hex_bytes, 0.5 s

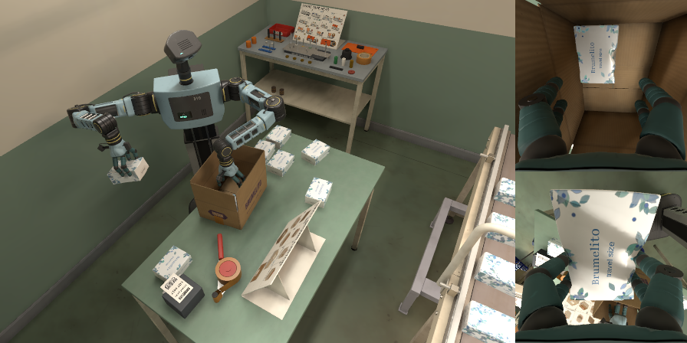R -617 989 1020, 15 98 -14, 10 12 99, 71, tips 18 -41 131, 19 46 131, -19 46 131, -19 -45 131. L -191 1154 1046, 7 100 -4, -91 8 41, 104, tips 18 60 131, 19 -60 131, -19 -60 131, -19 61 131. Base. Camera 1338, -4 72 70, 100 6 0

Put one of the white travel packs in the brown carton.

80080080080080080080C8008008008008008008008008008008008006A76FD2F674E7EE7FD0078008667F480079B7F48007A47F38008667F4800800800
